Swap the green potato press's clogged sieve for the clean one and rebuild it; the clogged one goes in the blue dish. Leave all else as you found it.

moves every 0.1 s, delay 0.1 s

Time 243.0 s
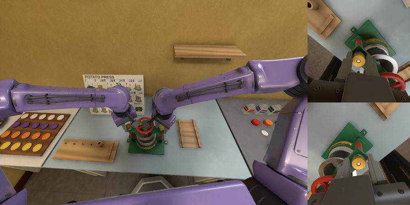C549 R509619310500600500579500439039e583528293 L467619312500600500585500552029e397536277 E494549

R499500500500436500500 L499501501500564500500
R499500501499429500500e514531514 L500501501500572500500e489527508
R500500501499426500500 L500501501500575500500
R500500501500425500500e511530513 L500501501500576500500e490529507
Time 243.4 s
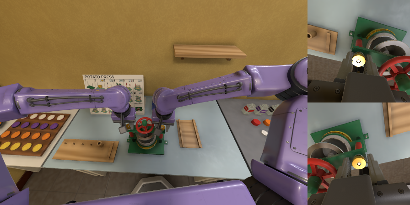C549 R509619310500600500600500497039e587535297 L467618312500600500600500493029e394543278 E494549

R500500500500425500500 L500501501500576500500
R500501500500425500500e508529510 L500501501500576500500e492528505
R501501500500425499500 L500501501500576500500
R500501500500425499500e506529509 L500501500500576500500e495527505
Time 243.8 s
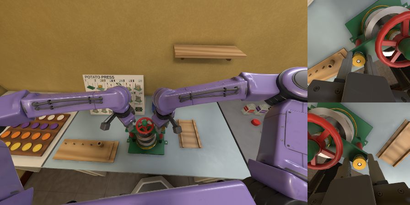C549 R509619310500600500561500579039e591547301 L467619312500600500553500415029e390553280 E494549

R500500500500425500500 L501501500500576500500
R500500500499425500500e505529507 L501500500500576500500e497526505
R500500500499425500500 L501500500500576500500
R501500500500425500500e501528506 L501500500500576500500e499526503
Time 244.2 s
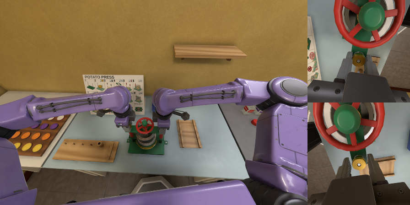C549 R509619310500600500492500600039e593554303 L467619312500600500482500402029e389559281 E494549

R500500500500425500500 L500500500499576500500
R501500500500425500500e501527505 L500500499499575500500e501526502
R500500499500425500500 L500500499500575500500
R500500499500425500500e500526503 L500500499500575500500e501526504
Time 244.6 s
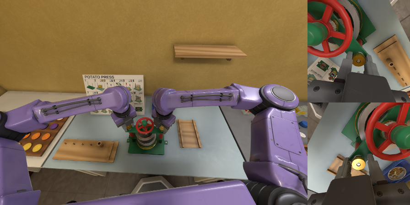C549 R509619310500600500420500561039e593562304 L467619312500600500415500448029e389567282 E494549

R500500499500425500500 L500500499500575500500
R500500499500425499500e498528504 L500500499500575500500e503527502
R500500499500426499500 L500500499500574500500
R499500499500431500500 L499500499500570500500
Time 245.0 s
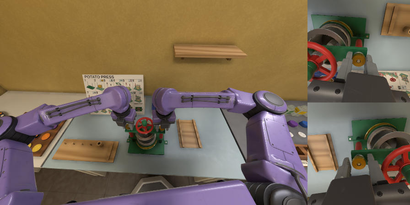C549 R509619310500600500404500471039e592572305 L467619312500600500408500538029e389577283 E494549

R499500500500440500500e497522501 L499500499500561501500e503519501
R500500500500459500500 L499500499500542501500
R500500500500478500500
R499500499500492500500
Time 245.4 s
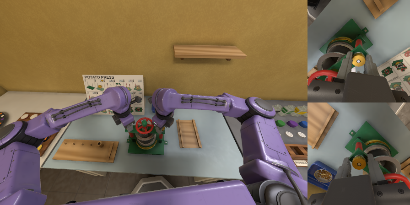C549 R509619310500600500439500420039e592578306 L467619312500600500448500586029e390582283 E494549

hold
hold
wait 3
R499499500
hold
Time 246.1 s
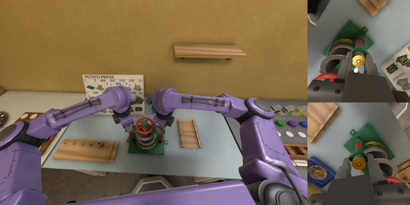C549 R509619310500600500442500418039e592578306 L467619312500600500452500588029e390582283 E494549

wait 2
R499500499500502500481 L499500499500498500510
R499500499500506500500 L499500499500494500500
R500500499500519500500 L499500500500481500500
R500500499500534500500e502488500 L500500500500465500500e499490500
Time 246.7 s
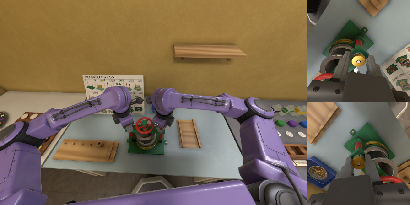C549 R509619310500600500440500420028e592577306 L467619312500600500449500586039e390581283 E494549

R500500499500551500500 L499500500500448500500
R499500499500564500490e503479499 L500500500500436500500
R499500499500571500500 L500500500500429500500e496476499
R499500499500575500500 L500500500500426500500
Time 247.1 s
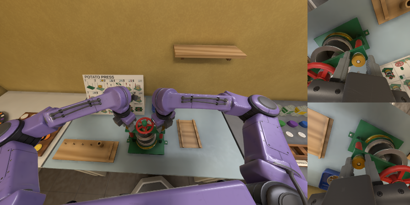C549 R509619310500600500411500455028e592573306 L467619312500600500416500554039e389577283 E494549

R499500499500575500500e501474497 L499500500500425500500e498477499
R499500499500576500500 L499499500500425500500
R499500499500575500500e500475497 L499500499500425500500e500478497
R499500499501575500500 L499500500500425500500
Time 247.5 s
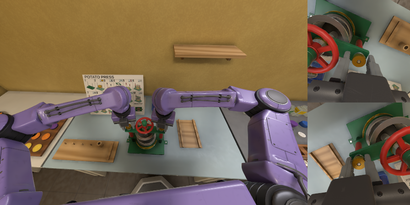C549 R509619310500600500406500535027e593565305 L467619312500600500403500475039e389569283 E494549

R499500499501575500500e498476496 L499500499500425500500e501478497
R499500499501575500500 L499499500500425500500
R499500499501575500500e497476495 L499499500500425500500e502478496
R498500499501575500500 L499499500500425500500
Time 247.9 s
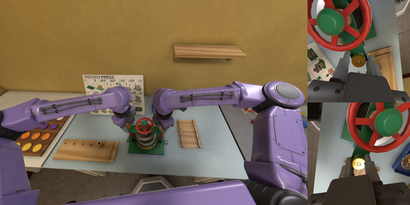C549 R509619310500600500473500596027e592554303 L467619312500600500464500407039e389560281 E494549

R498500499501575500500e495475494 L499500500500425500500e504478497
R498500499501575500500 L500500500500425500500
R498500499501575500500e493474492 L499500499500425500500e505477496
R498499500501576500500 L499500500500425500500
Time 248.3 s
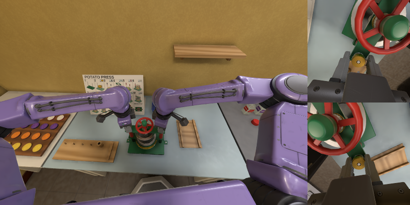C549 R509619310500600500545500589027e591548301 L467619312500600500535500406039e390554281 E494549

R499499500501576500500e491473490 L499500499500425500500e507477495
R499499500501575500500 L499499500500425500500
R499499500501575500500e489472488 L499499500500425500500e508476494
R499499500500574500500 L499499500500426500500
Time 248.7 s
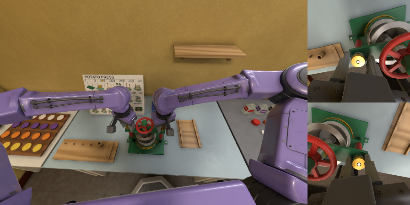C549 R509619310500600500599500516027e588537297 L467619312500600500596500474039e393544279 E494549

R499499500500570500500e486473487 L500500500500431500500e510477494
R499499500500561500512 L499500500501439500481
R499499500501540500500 L500500500501460500500
R499500500501516500500 L499500500500483500500
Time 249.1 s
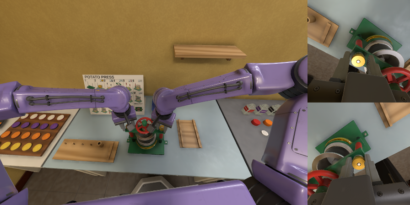C549 R509619310500600500583500444039e583529293 L467619312500600500588500547029e397536276 E494549

R500501499500489500500e503506504 L500500500500511500500e496507502
R500500500500467500500 L500500500500533500500
R500500500499448500500e513524512 L500500500500552500500e489522506
R500500500500436500500e513528514 L500500500500564500500
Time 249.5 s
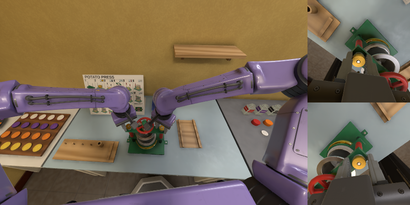C549 R509619310500600500588500453039e585531295 L467619312500600500593500538029e395539277 E494549

R500500500500429500500 L500500500500571500500
R500500500500426500500e512530513 L500500500500574500500e490527506
R500500500500425499500 L500500500500575500500
R500500500500425499500e509530511 L500500500500575500500e492528506
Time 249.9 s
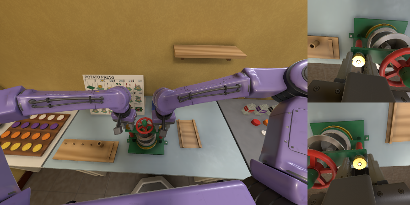C549 R509619310500600500598500518039e588538298 L467619312500600500596500472029e393545279 E494549

R500500500500425500500 L500500500500575500500
R500500500500425500500e508529509 L500500500500575500500e494526505
R500501500500425500500 L500500500500575500500
R500500500500425499500e505528508 L500500500500575500500e496525504
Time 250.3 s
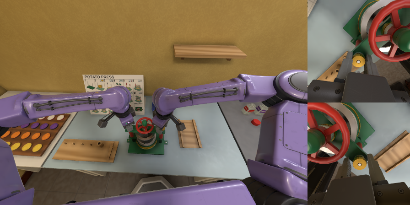C549 R509619310500600500543500590039e592550302 L467619312500600500533500406029e390556281 E494549

R500500500500425499500 L500500500500575500500
R500500499500425499500e503527506 L500500500500575500500e498525505
R500500499499425500500 L500500500500575500500
R500500499499425500500e502527505 L500500500500575500500e499525503
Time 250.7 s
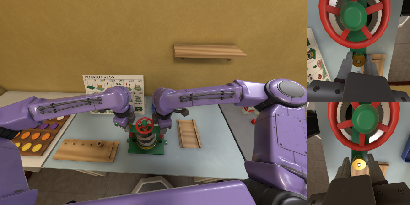C549 R509619310500600500471500596039e592556303 L467619312500600500462500408029e389561282 E494549

R500500500499425500500 L500500500500575501500
R500500500500425500500e501527504 L500500500500575501500e502525503
R500501500500425500500 L500500500500576500500
R500501500500425500500e499527503 L500500500500576500500e501526502
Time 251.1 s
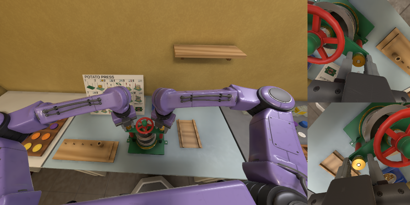C549 R509619310500600500406500533039e593566305 L467619312500600500403500476029e389571283 E494549

R500500500500425500500 L500500500500575500500
R500500500500426500500e497527502 L500500500500574500500e504524502
R500500500500431500500 L500500500500569500500
R500500499500440500500e497523501 L500500500500561500500e504521501
